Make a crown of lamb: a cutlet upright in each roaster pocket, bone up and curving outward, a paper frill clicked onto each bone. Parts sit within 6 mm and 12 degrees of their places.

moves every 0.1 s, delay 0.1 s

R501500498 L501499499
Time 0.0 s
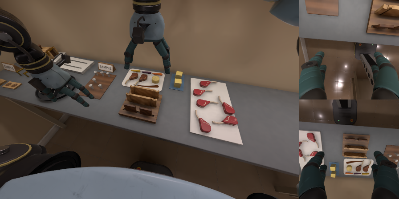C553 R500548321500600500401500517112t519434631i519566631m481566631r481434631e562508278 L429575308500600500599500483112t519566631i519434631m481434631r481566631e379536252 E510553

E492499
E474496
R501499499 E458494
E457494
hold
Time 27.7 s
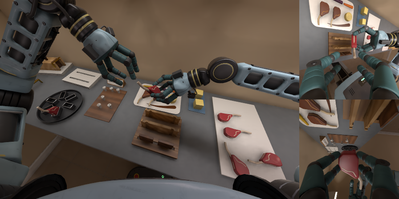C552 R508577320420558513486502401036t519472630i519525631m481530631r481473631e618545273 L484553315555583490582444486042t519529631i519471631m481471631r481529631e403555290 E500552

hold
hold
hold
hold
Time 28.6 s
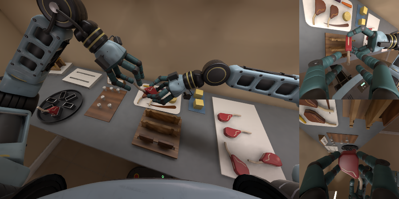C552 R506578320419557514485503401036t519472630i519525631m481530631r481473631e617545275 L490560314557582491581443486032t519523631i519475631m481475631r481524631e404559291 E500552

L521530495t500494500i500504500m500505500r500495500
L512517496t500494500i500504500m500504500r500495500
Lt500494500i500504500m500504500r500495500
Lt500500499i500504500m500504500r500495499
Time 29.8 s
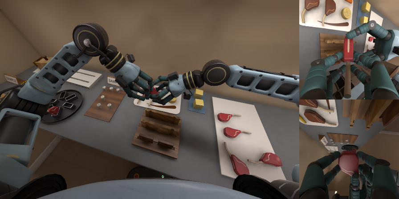C552 R506579320419557514485503401036t519472630i519525631m481530631r481473631e617545275 L498572313557582492581443486021t519516631i519479631m481489631r481508631e406565291 E500552

Lm500504500
Li500501500m500503500r500499500
Lt500496499i500507498m500506497r500493497
L499500499t500492497i500513496m500511494r500487493
Lt500490496i500516494m500515492r500483491
Lt500490496
hold
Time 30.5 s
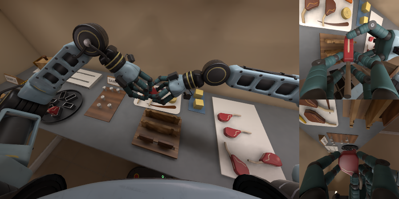C552 R506579320419557514485503401036t519472630i519525631m481530631r481473631e617545275 L498572313557582492581443486017t519515630i519482630m481493630r481504631e406565291 E500552

hold
Li500515495 B500504496
B498514483
B497528464
B496541447
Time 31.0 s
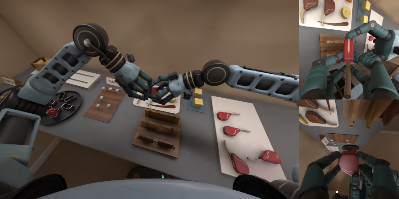C552 R506579320419557514485503401036t519472630i519525631m481530631r481473631e616545276 L497572313556582491581443486017t519515630i519482631m481493630r481504631e404565290 E500552

L494499497 B496550437
B496553434
B496550438
B497542448
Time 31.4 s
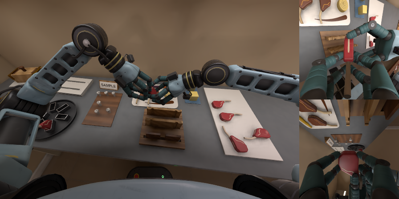C552 R506578321419557514485503401036t519472630i519525631m481530631r481473631e619545279 L498572313557582492581442486017t519515630i519482631m481493630r481504631e407565290 E500552

B498529464
B499513483
hold
hold
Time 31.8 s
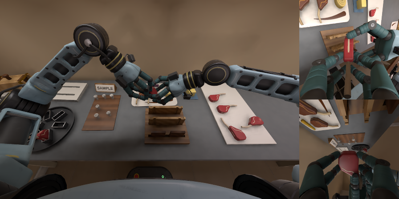C552 R507579321419558514485503401036t519472630i519525631m481530631r481473631e619545275 L498572313557582492580442486017t519515630i519482631m481493630r481504631e408565291 E500552

hold
hold
hold
hold
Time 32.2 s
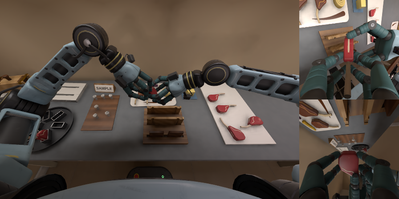C552 R506579320419557514485503401036t519472630i519525631m481530631r481473631e617545275 L498572313557582492581443486017t519515630i519482631m481493630r481504631e405565291 E500552

hold
hold
Rt499505499i500491498m500489498r500511498
Rt500502499i500497499m500496499r500504499
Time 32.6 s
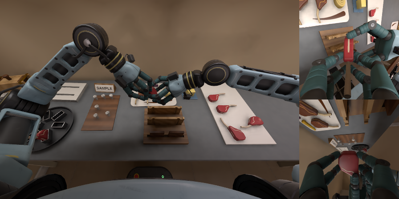C552 R506579320419557514485503401036t519472630i519525631m481530631r481473631e617545275 L498572313557582492581443486017t519515630i519482631m481493630r481504631e405565291 E500552

Rt500499500i500501500m500501500r500499500
Rt500497500i500503500m500503500r500497500
Rt500495500i500504500m500504500r500495500
Rt500491500i500512500m500508500r500491500
Rt500493501m500506500
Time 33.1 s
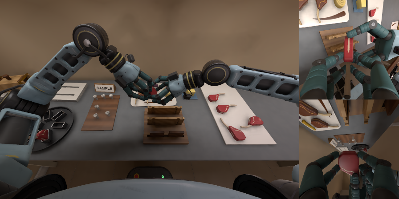C552 R506578320419557514485503401043t519469630i519528631m481533631r481470631e617545275 L498572313557582492581443486016t519514630i519482631m481493630r481504631e406565291 E500552

Rt500496501i500507500m500503500r500495500
L499499499
R506496497 L494498500
R514491496499501500500 L486496501
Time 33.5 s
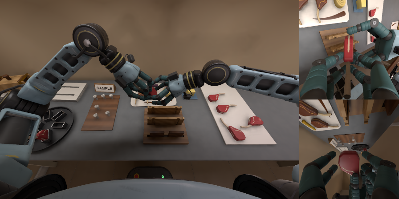C552 R506578320419557514485503401059t519462631i519537631m481538631r481463631e617545275 L498572313557582492581443486016t519514630i519482631m481493630r481504631e406565291 E500552

R529489495493505498500 L471495502499497502500
R542491494485510497500 L456494501498492504500
R557498494475519495500 L443496498495485507500
R569505494466527493500 L435500495493477510500
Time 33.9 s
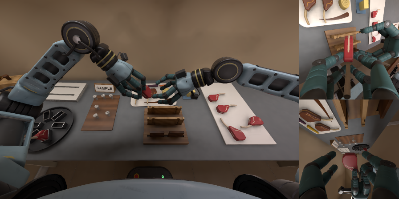C552 R514576319421559514480497402059t519462631i519537631m481538631r481463631e621546268 L490571314556583493582444489016t519514630i519482631m481493630r481504631e401564287 E500552

R578510494460534491500 L430504492491470513500
R583512494458538490500 L426506490490465514500
R585513494458541489500 L423506490491462514500
R586513494460543489500 L422507489492461514500
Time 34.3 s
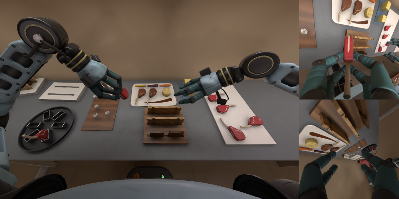C552 R539578318431571513447463423059t519462631i519537631m481538631r481463631e627548254 L467571312546589501587454520016t519514630i519482631m481493630r481504631e387560274 E500552

R585513494462545488500 L422507489494460513500
R585514494465547488500 L422507489495460512500
R585514494467549487500 L421507489497459511500
R586514494470550487500 L421508489498459510500
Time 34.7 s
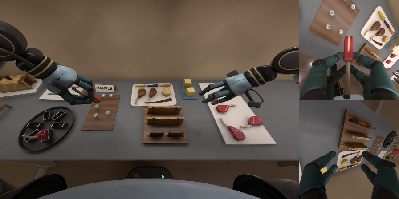C552 R568583317446584510416449480059t519462631i519537631m481538631r481462631e630551243 L441574309531594511573469560016t519514630i519482631m481493630r481504631e377553252 E500552

R586514494472552486500 L421508488500458509500
R586514494475553486500 L422508488502458508500e506475435
R586514494477554485500e500504495 L424508489504459507500
R586514495480555485500e500504498 L429510490505462506500e512484451
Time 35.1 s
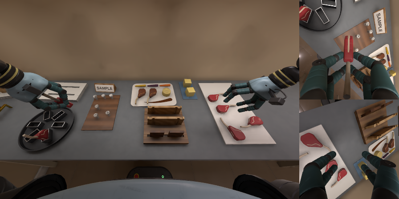C552 R597588315464593507418465546059t519462631i519537631m481538631r481462631e630552238 L415577306514597521540475588016t519514630i519482631m481493630r481504631e376543228 E500552

R586514495483556484500 L441517492505469505500
R585514495486556483500 L456525493504477504500
R580517494489552484500 L474538495503486502500
R571522494492547485500 L487547497
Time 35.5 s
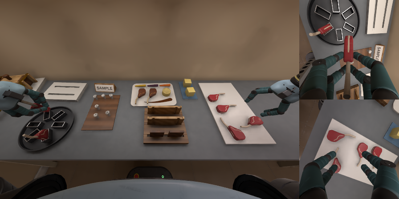C552 R626593314483599503460490591059t519462631i519537631m481538631r481462631e630553237 L393582304499596528506472596016t519514630i519482631m481493630r481504631e380538214 E500552

R553534496496535488500 L495550498
R534545497498523491500 L498547499500499501500
R517546498499512494500 L499536499
R507537499 L500524499
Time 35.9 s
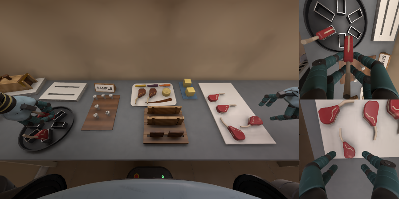C552 R646603313497600500503500600059t519462631i519537631m481538631r481462631e630553238 L390598303497596529500471596016t519514630i519482631m481493630r481504631e380537212 E500552

R502522499 L500513498
hold
R500503498
hold
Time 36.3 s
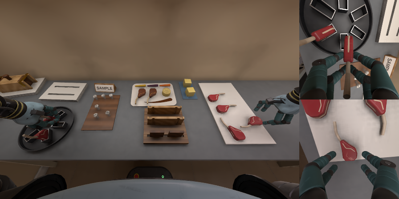C552 R648613313500600499507501600059t519462631i519537631m481538631r481462631e630553239 L390604303496596529500471596016t519514630i519482631m481493630r481504631e380537213 E500552

hold
hold
R500502499500499500500 L499504500
R501505499 L499509501
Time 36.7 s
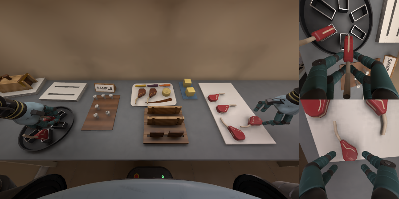C552 R648613313500600500507500600059t519462631i519537631m481538631r481462631e630553238 L390604303496596529500471596016t519514630i519482631m481493630r481504631e380537213 E500552

R502510499501498500500 L499512499500499500500
R502513499501497500500 L499511497
R501514498 L499509494
R500514498 L499507493
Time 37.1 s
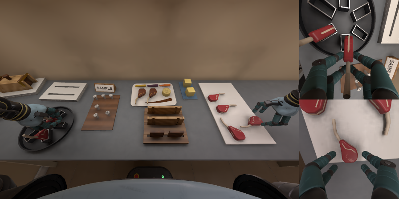C552 R648617313500600500505500600059t519462631i519537631m481538631r481462631e630553239 L390608303496596529499471596016t519514630i519482631m481493630r481504631e380537214 E500552

R500514499 L499506492
R500515499 L500505493
R500515499 L500503494
R500513499 L500503495
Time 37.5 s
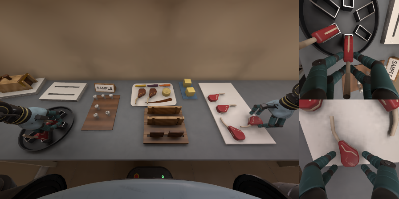C552 R649622313500600500504500600059t519462631i519537631m481538631r481462631e630554239 L390610301496596529499471596016t519514630i519482631m481493630r481504631e380536213 E500552

R500509499 L500502497498500500500
R500506499 L500503499496500500500
L499504503490500500500
L499505507485500499500i500516494
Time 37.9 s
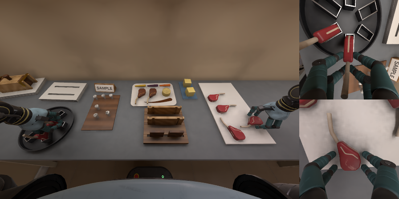C552 R649625313500600500504500600059t519462631i519537631m481538631r481462631e630554240 L390611301496596527499473596016t519514630i519482631m481493630r481504631e380536213 E500552

L499507511483500500500
R499499499 L500508512483500500500
L500510510486500500500
L500509507489500500500
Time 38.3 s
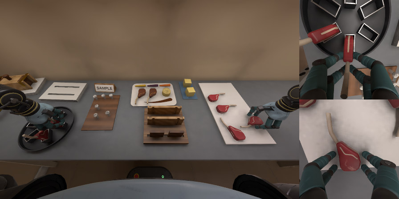C552 R649625313500600500504500600059t519462631i519537631m481538631r481462631e630554240 L390614304496600508499492600016t519514630i519482631m481493630r481504631e376541225 E500552

L500507504
L500503502497500500500
L500501500
hold
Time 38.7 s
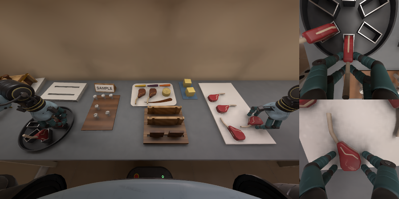C552 R648625312500600500504500600059t519462631i519537631m481538631r481462631e630554240 L390616305497600500499500600016t519514630i519482631m481493630r481504631e375546232 E500552

hold
Lt500492498
hold
R499499499
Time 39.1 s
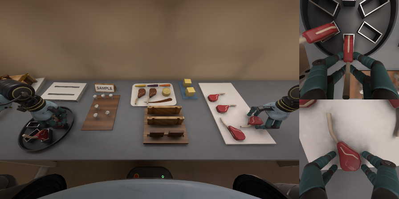C552 R648625313500600500504500600059t519462631i519537631m481538631r481462631e630554240 L390616305497600500499500600016t519515630i519483631m481493630r481504631e375546232 E500552

hold
hold
Rt500505500i500495500m500495500r500505500 Lt500495498i500507497m500508496r500492496
Lt500500499i500499500m500501500r500501500
Rt500505500i500495500m500495500r500505500 Lt500502500i500498500m500498500r500502500
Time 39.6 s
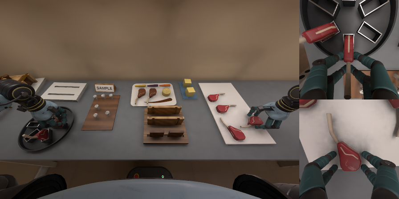C552 R648625312500600500504500600055t519465631i519536631m481536631r481464631e630554240 L390616306497600500499500600017t519515630i519482631m481493631r481504631e375546232 E500552

Rt500505500i500495500m500495500r500505500 Lt500504500i500496500m500496500r500504500
Rt500505500i500495500m500495500r500505500 Lt500511501i500490500m500485500r500515500
R499499499t500505500i500495500m500495500r500505500 Lt500516500i500486500m500481500r500522500
Rt499500500i500500501m500501500r500505500 L500500499t500510500i500492500m500484500
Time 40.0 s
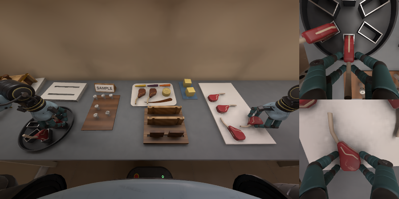C552 R648625312500600500504500600045t519470631i519531631m481532631r481470631e630554240 L390616305497600500499500600032t519523631i519475631m481484631r481514631e375546232 E500552

Ri500501500m500501500r500505500 Lt500503500i500498500
Rr500505500
Rr500501500 Lm500498500
Rt500504499i500494499m500494499r500504499
Rt501507498i500488498m500489498r500509497
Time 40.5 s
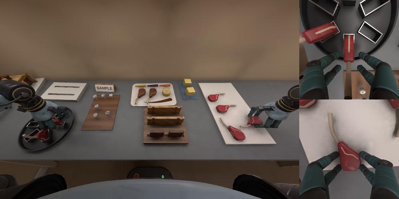C552 R648625312500600500504500600046t518469631i519532631m481533631r481474631e630554240 L390616305497600500499500600043t519529631i519471631m481472631r481529631e375546232 E500552

Rt501510498i500485497m500485497r500513496
hold
hold
R500498499 L499499499
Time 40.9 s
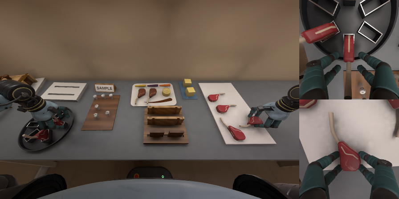C552 R648625312500600500504500600041t519472631i519529631m481530631r481476630e630554240 L390616305497600500499500600042t519529631i519471631m481472631r481529631e375546232 E500552

R500494499 L499495499
R500487500 L500490499
R499472500 L500479499
R499454499 L500465499
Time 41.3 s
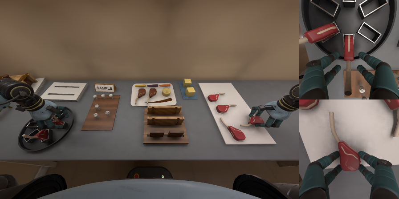C552 R648623313500600501504499600041t519472631i519529631m481529631r481476630e630554239 L390614305497600500499500600042t519529631i519471631m481471631r481529631e375546232 E500552

R493439499500500502500 L500454499
R483432499500500504500 L500449498
R465438501501501507500 L503454499500502499500
R446452502502501511500 L509464500499506498500
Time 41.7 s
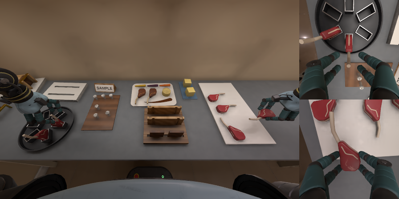C552 R645603313498600501504499600040t519472631i519529631m481529631r481476630e630553238 L390599305497600500499500600042t519529631i519471631m481471631r481529631e375544231 E500552

R431466503502501514500e500502499 L521472502499512496500e498503507
R422477503502501516500 L536476503499520493500e497512520
R419483504502501518500 L549475504499526490500
R417486503502501518500 L559472506500532488500
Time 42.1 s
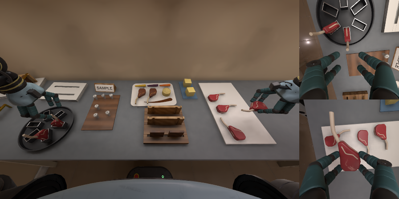C552 R623592314483599504506497600040t519472631i519529631m481529631r481476630e630552237 L398589306502600500514500599042t519529631i519471631m481471631r481529631e375545233 E500552

R417486503502502519500 L563471506500534487500
R416486503502502519500 L566470506502536486500
R416486503502501519500 L567470506503536485500
R416486503502501519500 L567470506505536484500
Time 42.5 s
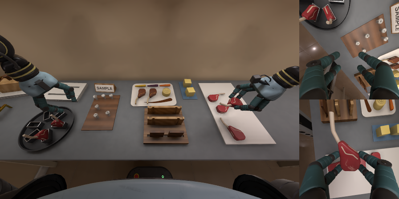C552 R595587315465593507509496600040t519472631i519529631m481529631r481476630e630552238 L419580309515599497551495586042t519529631i519471631m481471631r481529631e375551246 E500552

R416486502502501519500 L567470506506535484500
R416487502502501519500 L568470506507535484500
R416486502502501519500 L568469506509534484500
R416487503502501519500t499507499i501487497m501488498r501511498 L568470506510534483500
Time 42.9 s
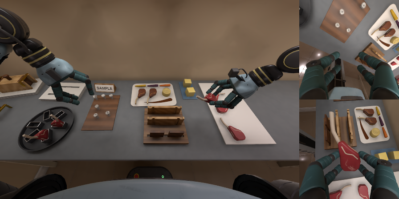C552 R567583317447584510511495599040t519472631i519529631m481529631r481476630e630551243 L442570311530595494579478558042t519529631i519471631m481471631r481529631e380555262 E500552

R416486503502502519500 L567470506512533483500
R416486503502502519500i501487497m501488498r501511498 L567470506513533483500
R417486502502501518500i501487497m501489497r501511497e487486539 L566470506514531483500
R420487502502501518500i501488497m501489497r501511497e485484540 L562472505514529484500
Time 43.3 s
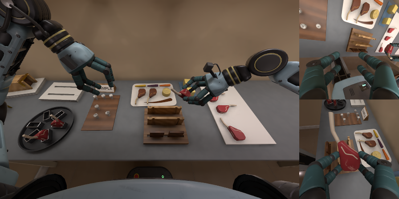C552 R538578318432572512513496599040t518472631i519528631m481529631r481476631e628549254 L465559313544589492589458520042t519529631i519471631m481471631r481529631e391556279 E500552

R428491502502501515500i501488497m501489498r501511497e483484539 L554478504512524486500
R438497502501501512500i501488497m501489498r501511497e482490537 L543486502510518489500
R451503502501501509500t500508498i501488497m501489498r501511497e482494532 L531495501507511492500
R463508502i501488497m501489498r501511497 L521504499
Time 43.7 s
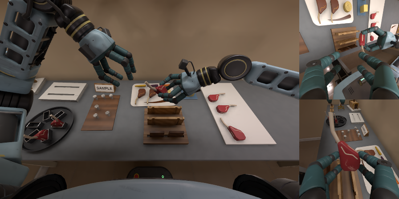C552 R515576319421560513514497599040t518472631i519528631m481529631r481476631e622544267 L482552315554584490583445490042t519529631i519471631m481471631r481529631e402556290 E500552

R476510501i501488497m501489498r501511497 L512508498
Ri501488497m501488498r501511497 L506506498
R495503499i501488497m501488498r501511497 L502503498500500499500
Ri501488497m501488498r501511497
